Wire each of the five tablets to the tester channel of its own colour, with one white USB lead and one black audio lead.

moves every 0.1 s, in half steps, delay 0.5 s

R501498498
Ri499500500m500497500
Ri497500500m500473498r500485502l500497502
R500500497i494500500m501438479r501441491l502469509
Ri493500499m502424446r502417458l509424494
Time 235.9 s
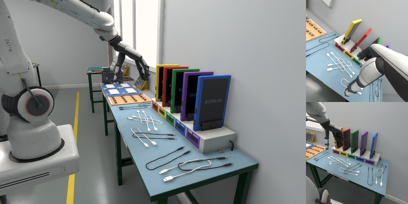C517 R466540480500600499588500547136t521485675i530648677m506649678r482650673l460647646e385457374

Rm503447440r503432425l510415454
Rm502478458r502470436l506448436
Rm501496484l501486452
Rm500499491r501500492l500500482
Rm500500494r501500497l501500496
Rl501500497 B500505500
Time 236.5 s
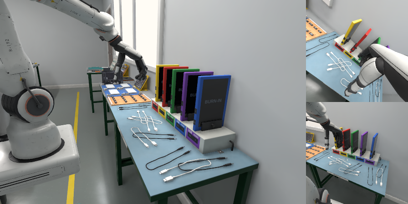C517 R466540480500600499588500547103t521484675i523645677m507572638r484572645l467586649e385457374

B502518500
Rl501501498 B503533500
Rl501501498 B504540500
B503536500
B502522500
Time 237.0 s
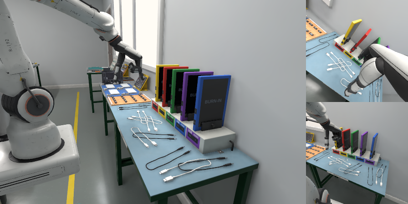C517 R466540481500600499588500547097t521484675i522643678m509562606r486557594l470554588e385457375

Rl500501499
hold
hold
hold
hold
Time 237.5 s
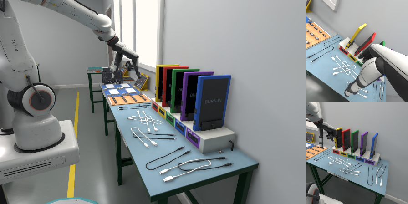C517 R459540496500600499588500547097t521484675i522643678m509562606r486557594l470555585e378457391

hold
hold
R506502495502512501500t500502501i500499500
R512508489503526502500t500508501i500493500
R516510487506534502500t500511501i500491499
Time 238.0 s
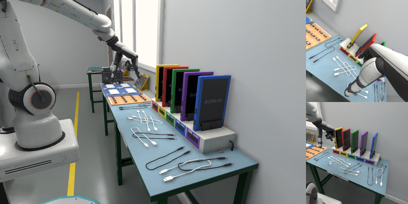C517 R459540496500600499588500547097t521484675i522643678m509562606r486557594l470556585e378457390

R516510487506536502500t500513501i500492499
R516512487506538502500i500492500
R518512488506538502500i500488500
R518510488506536499500t500503498i500488500
R518510485506536499500t500509500i500490500
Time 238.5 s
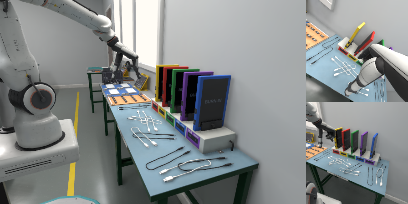C517 R461541495499600501593501536090t521488676i522637679m509562606r486557594l470556585e379457391

R516512487506536499500t500511500i500489494
R516512487506536499500t500511500i500488489
R516512487504536498500t500510500i501488482
R518510485504538498500t500509499i502489485
R518510488506536499500t500509494i502491491
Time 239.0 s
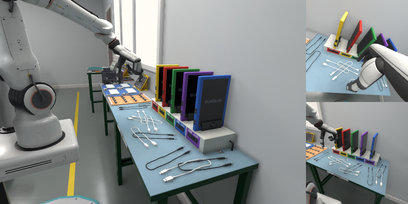C517 R466544492500600508600500501068t522502677i522620678m509562606r486557594l470556585e382456395

R517512490506536499500t500510486i500497497
R516512487504536498500t501512479i500498499
R516512487504538498500t501511484
R516510487503536495500t500507497i500496499
R515512489503536495500t500507504i502489496m500500497r500501497l500500498
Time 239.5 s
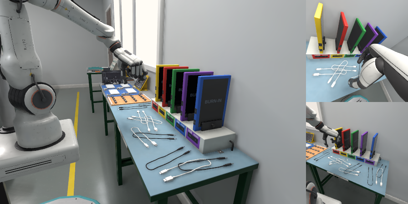C517 R471547489505599514594500466040t522519676i524599658m509562606r486557594l470556585e385456401

R517510490503536495500t500500498i500499500m500500499r499500500l500499500
R518512488503538495500t501499496i500503501m500500501l500500501
R518512488503536495500
R515510489503536495500t501502499i500501500m500500501
R515510489503536495500i499501500
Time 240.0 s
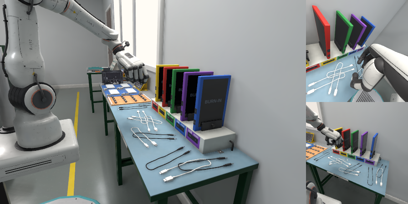C517 R476550487513598516577500436022t523535658i524595656m509562606r486557594l470556585e390457409

R516512487503536495500t500502500
R518512488501536496500
R517510490501538496500
R517510490502538494500
R518510488500536493500
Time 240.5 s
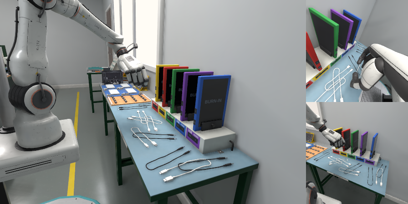C517 R481553484523596513550500413021t524536655i524595656m509562606r485557594l469556585e396458419

R518512488500536493500
R517512490502536494500
R517510490499536494500
R518510488499536494500
R518512488499536494500
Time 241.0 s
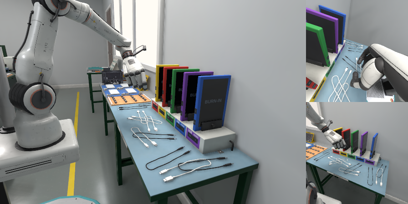C517 R486557481532595504513500401020t524538655i524596656m509562606r485557594l469556585e403462429

R518510488499536494500
R517510490497536493500
R517510490497536493500
R520510489497536493500
R520510489499536494500
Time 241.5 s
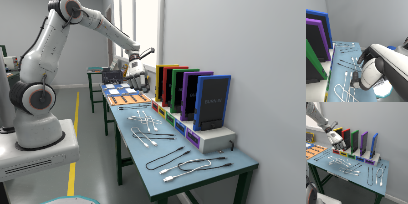C517 R491560478537593493482500402020t524538655i524596656m509562606r485557594l469556585e412469438

R515510489498530496500
R511506491498522496500
R505502493500512497500
hold
R500498497500500500500
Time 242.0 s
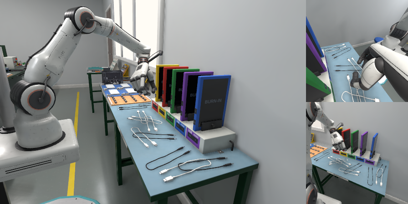C517 R496563475537590478449500414020t524538655i524596656m509562606r485557594l469556585e422477445

R498498499
hold
hold
hold
hold
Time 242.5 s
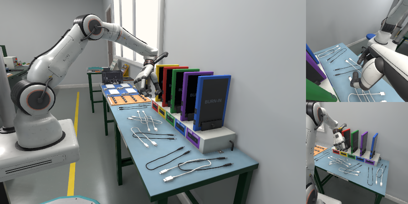C517 R498564474535589471437500422020t524538655i524596656m509562606r485557594l469556585e426481447

R499496494
hold
hold
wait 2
R500506497e502508501
R500516497e502520501
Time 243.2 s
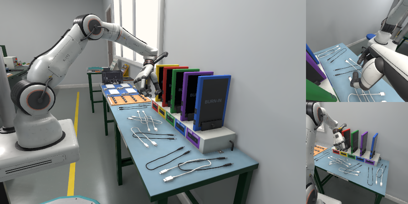C517 R498564473535589471437500422020t524538655i524596656m509562606r485557594l469556585e426480447

R500530497e500532500
R500540497e500540500
R500548497e502544501
R498550499e500544503
R498544499e502542501
R498538499e500540500
R500534497e498540499
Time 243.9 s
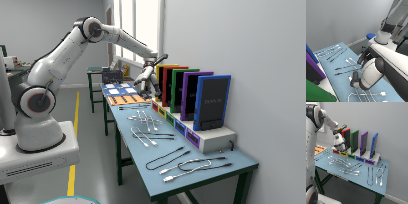C517 R498569473535589471437500422020t524538655i524596656m509562606r485557594l469556585e426486447

R500536497e500540500
R500538497e500540500
R500540497e500540500
R500538497e500540500
R500536497e500540500
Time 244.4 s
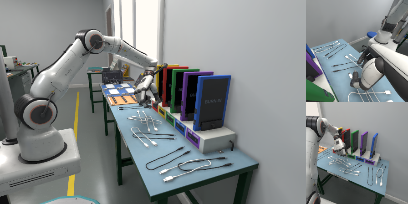C517 R498582473535589471437500422020t524538655i524596656m509562606r485557594l469556585e426498447

R498534499e500540500
R498536499e500542500
R500538497e500542500
R500534497e500540500
R500524497e498536499
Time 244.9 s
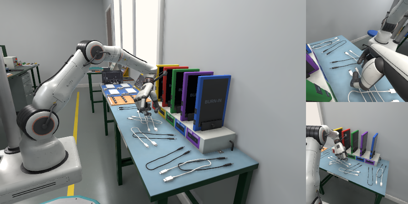C517 R498593473535589471437500422020t524538655i524596656m509562606r485557594l469556585e426509447

R498512499
hold
hold
R500500497
hold
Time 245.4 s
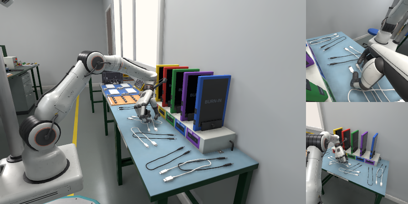C517 R498603473535589471437500422020t524538655i524596656m509562606r485557594l469556585e426520447

Ri500499500
R507506497t500501500l501500499
R516516494t501507498i501494498m500500497r500501498l501500497
R516528494t500502500i500498500m500501500r501500500l501500500
R507532497t500505498i501494498m500500499r500500499l500500499
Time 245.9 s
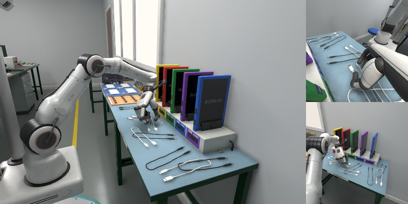C517 R498603473535589471437500422020t524538655i524596656m509562606r485557594l469556585e426520447

R500530497501502498500t500497501i500501501
R500520497t500498501m500500501r500500501l500500501
R498510499502500501500
hold
Ri499501501
hold
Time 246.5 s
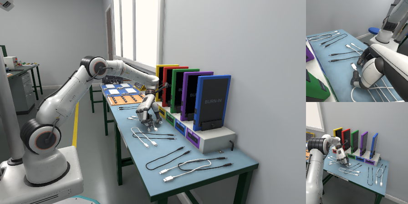C517 R501611473536589471437500423012t524542654i525591655m509562604r486557593l470556583e428523448

hold
R500504497
Ri499502502
hold
Rt500502500i499501502
Rt500506500i500496501
hold
Ri500495500
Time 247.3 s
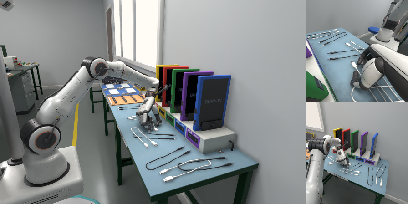C517 R501611473535589471437499422016t524540655i525592656m509562605r486557594l470556585e429524449

R498502499t500502500i500495500
Ri500495500
Rt500502499i500496500
Rt500503499i501495500
Rt500504500i501495500
Rt500504500i500495500
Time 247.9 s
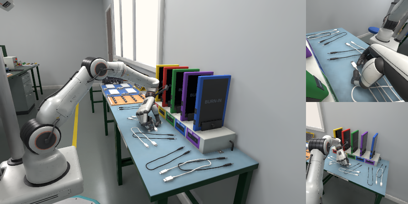C517 R501612473535589471437499422007t524546655i525587656m509562605r486557594l470556585e429524449

Rt500504500i500495500
Rt500504500i500495500
Rt500504500i500495500
Rt500504500i501495500
R500502497t500504500i500499500
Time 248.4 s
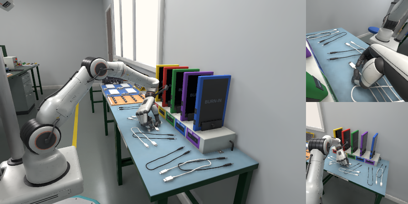C517 R501612473535589471437500423000t524551655i526579656m509562605r486557594l470556585e429524449

Rt500505500i500501500
hold
Rt500505500
Rt500503498i500496498r500500499l500500499
R500498497t500506496i501492496m500500497r500500497l501500497
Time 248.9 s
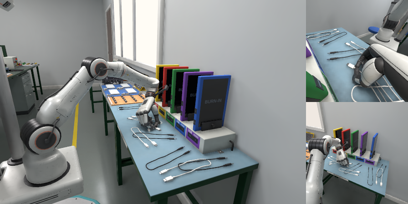C517 R501612473535589471437500423000t524555655i527575657m509562605r486557594l470556585e429524449

Rt501503497i501495497
Rt500497498i500503498m500500499r500500499l501500500
R498498496t500491499i499510499m500500502r500500502l500500502
Rt500489500i498512500
Rt500492501i498509502m500500502
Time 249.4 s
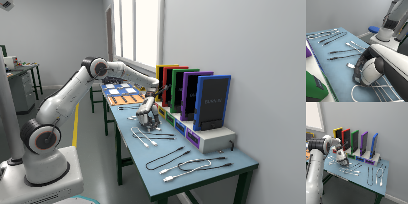C517 R501612473535589471437500423000t524557655i526576657m509562604r486557593l470556584e429523449

hold
hold
Ri500502500
hold
R501496498502496501500
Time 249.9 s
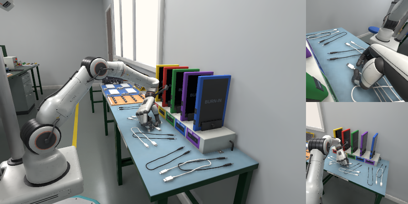C517 R501612473535589471437500423006t524546654i525586656m509562605r486557593l470556584e429523448

R502492497503490502500
R505490493505484506500
R506492495509480509500
R506500495507482507500i500499500
R505504496505486506500
R502508497502490504500
R500508497
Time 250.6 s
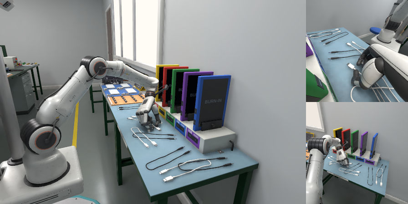C517 R501611473534591477444500417008t524546655i525588656m509562606r486557594l470556584e427521447

R498504499
R498502499502500501500
hold
Ri499500501
hold
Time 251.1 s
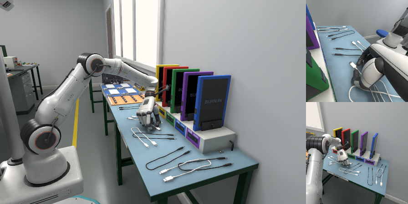C517 R502612472532593483452500412008t525546654i525588656m509562606r486557594l470556584e426519445

R496502499t499500501
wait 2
Rt499503500i500497500
R496502499t500505500i501495500
hold
Ri501495500
Rt499502500i500495500
Rt499502500
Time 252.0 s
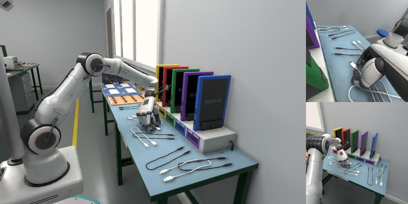C517 R502612473532593484453501412007t525546655i525587656m509562605r486557594l470556584e426519444

Rt499503500i500495500
Rt499504500i500501500
Ri500501500
R500504497t500504500
Rt500504500
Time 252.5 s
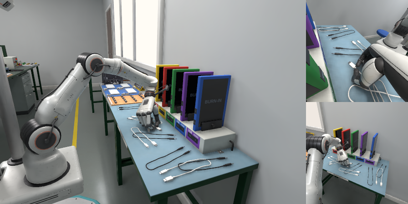C517 R502612473532593484453501412000t525551654i526580657m509562605r486557594l470556584e426519444

R498502496
Rt500503500
Rt499503500
Rt499503500
Rt499503500
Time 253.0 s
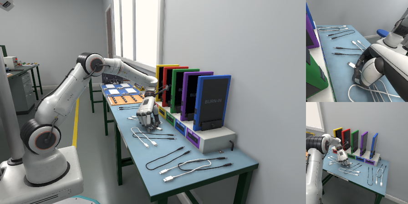C517 R502612473532593484452501412000t525555654i526580656m509562606r486557594l470556584e426519445

Rt500499500
Rt500502498i501496498m500500498r500500499l500500499
Rm500500496r500501497l500500497
Rt500503499i500497499m500500495r500500496
Rr500501497l501501497
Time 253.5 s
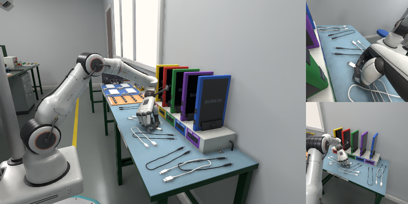C517 R502612473532593484453501412000t525558654i526580657m509562606r486557594l470556584e426519445

Rm500500498r500501498
hold
R500496497m500500499r499500499
R498488499500498500500
R498480499500494500500r500500499l500500499
R498476499500486500500m500500498r500500498
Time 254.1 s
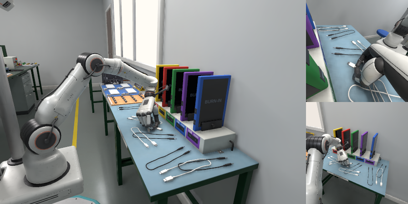C517 R502612473532593484452501412000t525558654i526578656m509562600r486558589l470557580e426519445

R500476497498476499500m500500497r500501497l500500498
R500472500498470499500m500500497l500501498
R499472504500468500500r500501498
R501474508500466500500
R505476511498466499500
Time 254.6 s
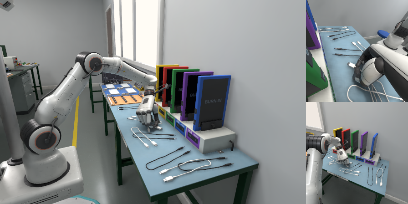C517 R502609473532593485457501410000t525558654i526579656m509562599r486558588l470557579e424517443

R506480516498466499500m499500501r500500501l501499501
R505486521501468498500
R507494522501468498500m500500502r500499502
R509498521501466498500l501500501
R511502522500466500500
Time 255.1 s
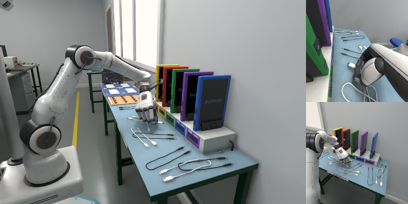C517 R503603475536593495487500401000t525558654i526579656m510562596r486559585l469558577e416510438

R512502521500468500500
R511506515501470498500
R511508512501474498500
R511510508501484498500
R512512504501492498500
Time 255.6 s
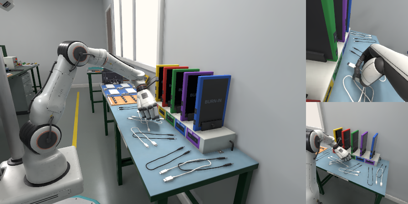C517 R506602482536593506519500402000t525558654i526579656m509562598r486558587l470557579e411507435

R507508500
Rm500500499r500501499l500500499
Rm500500498r499501498l500501498
Rr499501497
R498498499501498498500m500500498
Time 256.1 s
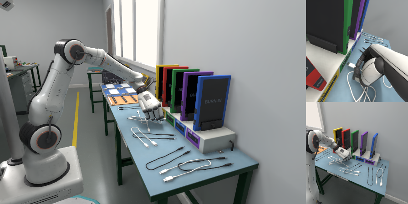C517 R509605486534593513538499407000t525558654i526579656m509562598r486558587l470557579e411506433

R500498500505496493500t500503499i500497499l501500499
R502500501508494489500m500500498r500501498l501500498
R502500501513492485500t501504498i501496498m500501497r500501497l500501498
R502498501514492483500t501505498i501495498m500501496r500501497l500501497
R500498500511494488500t501506497i501495497
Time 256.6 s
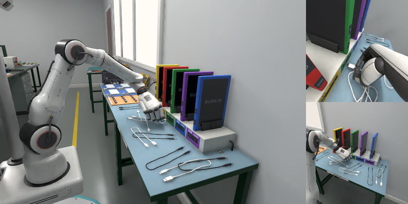C517 R509605486535593514538499408000t525558654i526578656m509562596r485559585l469558577e410506433

R500498500507496493500m500500498r500501498
R503498500503498495500t501505498i501496498m500500498
R506498499r500501498l500501499
R506498502m500501499
R504496501t501506497i501494497
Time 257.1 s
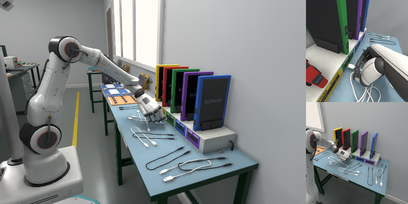C517 R511605488545586526544504411000t525558654i526578656m510563591r486560581l469559574e406503428

R502494501t501508496i501493496
R502494501t501509496i501492496
R502494501t502510495i502491495
R502494501t502511494i502490494
R500492503i502489494
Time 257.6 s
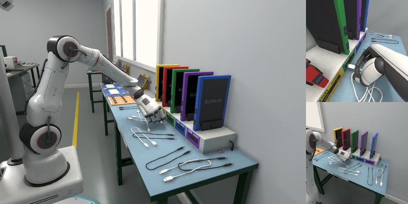C517 R511605488546585527545504411000t524558655i526578656m510564589r486561580l468560573e406503428

Rt502512494
R504496498
R507500497
R507500497
hold
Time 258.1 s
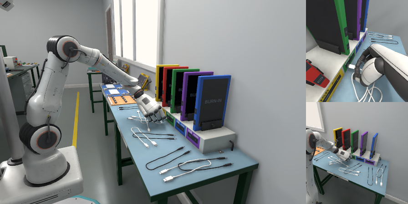C517 R511604489546585527545504411000t524558655i526578657m510564589r486561580l468560572e406503428

hold
hold
R498498499
R495498497502500501500
R495498497505504503500t502510495i502490495
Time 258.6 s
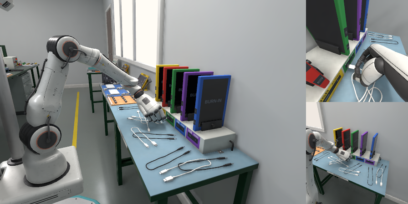C517 R512604488546585527545504411000t523559655i526578657m510564589r486561580l468560572e406503428

R498496496512506504500t502506497i501493497m500500499r499501499l501500499
R498498496520508507500t502505497i501495497
R499498494524510507500t502506496i502494496l501500500
R499498494523510506500t501506497i501494497
R498498496521510505500t501507496i501493496
R498498496517508504500t501508496i501492496m500500501
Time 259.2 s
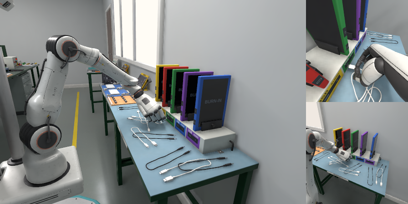C517 R511604488545584530543509410000t524559655i526578657m510564589r486561579l468560572e406502427

R498498496510504502500t501510495i502491495
Rt501508496i501492496
Rt501505497i501495497
hold
hold
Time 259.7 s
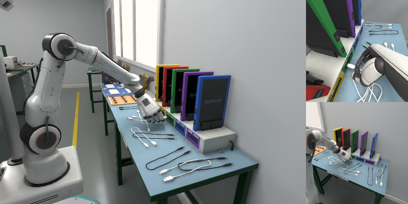C517 R511604488545580541534527410000t524558655i526578657m510564588r485561579l469560572e404500422

hold
R500498500497498505500
R501498498493496510500
R503496500490496510500
R501498498489496512500
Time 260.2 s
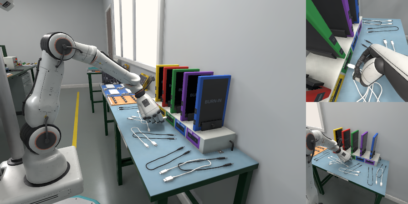C517 R510604488544579543533530411000t524558655i526578657m510564589r485561579l469560572e404500422

R500498500492496511500
R501498498495498507500
R503498500498498503500
R504498501
R504498501
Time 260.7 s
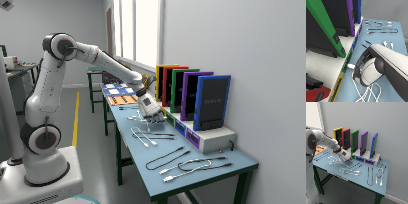C517 R510604488538584539533527410000t524558655i526578657m510564589r485561579l469560572e406501424

R503498500
R503496500
Rt500507497i501494497
R500494500t500506497
R500494500t500507497i501493497
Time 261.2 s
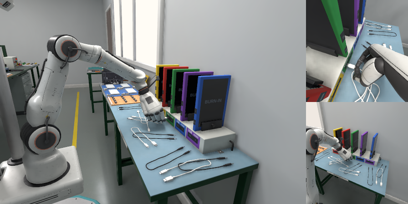C517 R511604488533587537533526409000t524558655i526578657m510564589r485561579l469560572e408502425

R500494500t501506497i501494497
Rt501505497i501495497
R501496498t501506497i501494497
R504496498t501507496i501493496
Rt502508496i502492496
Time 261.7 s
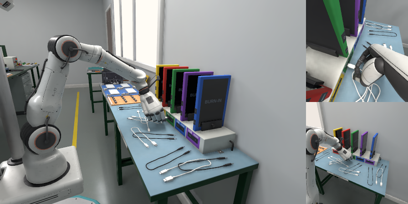C517 R511604489533587537533526409000t523558655i526578657m510564589r485561579l469560572e408502425

Rt502509495i502491495
Rt502510494i502489494
Rt502512494i502488493
Rt503513493i503487493
R504498501t504520488i504480487m500500501r500500501l501499501
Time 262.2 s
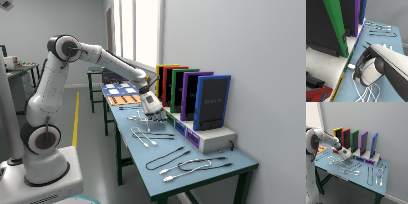C517 R512603489533587537533526409000t523559654i526578657m510564589r485561579l469560572e408502425

R507496505t505525485i505476484
R510496507t504525484
R511496508i505475483m500500499r500500499
R514498508l500500499
R516498509
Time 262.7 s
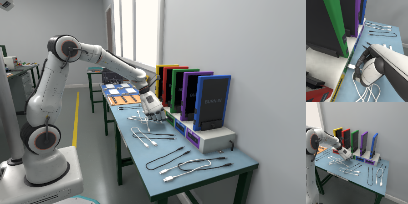C517 R512603488533587537533526409000t524559655i527578657m510564589r485561579l469560572e408502425

R517496510
R519496511
hold
hold
R510498507t503516491i503484491
